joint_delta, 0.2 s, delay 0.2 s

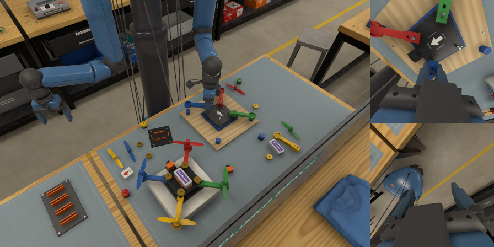R joints 67 -9 121 0 -112 -57, 191 -480 910, 0 0 -100, -17 -98 0, 94. L joints -13 -23 128 0 -105 78, 286 168 886, 0 0 -100, 91 -42 0, 21. Torso joints 748. Base. Camera 989 -162 1720, -59 19 -78, 30 95 0

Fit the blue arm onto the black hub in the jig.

L500498481500520503479 B500500500
